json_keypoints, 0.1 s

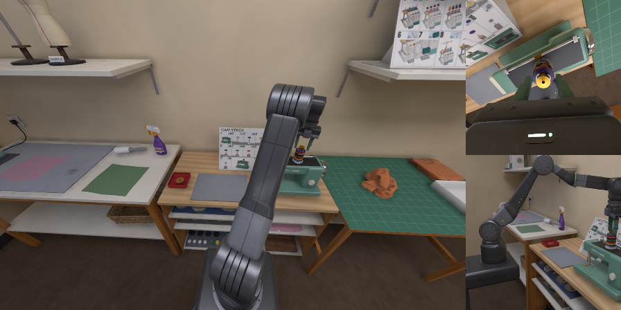R 614 -314 307, 0 0 -100, -33 -94 0, 50. Base. Camera -81 4 777, 79 5 -62, 7 -100 0
{"arm": {"points": [614.4, -314.7, 427.0, 625.5, -281.3, 307.1, 602.2, -347.1, 306.9]}, "base": [0.0, 0.0, 0.000]}

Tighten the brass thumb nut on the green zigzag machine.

{"arm": {"points": [614.3, -313.9, 428.0, 625.5, -280.5, 308.1, 602.1, -346.2, 307.9]}}
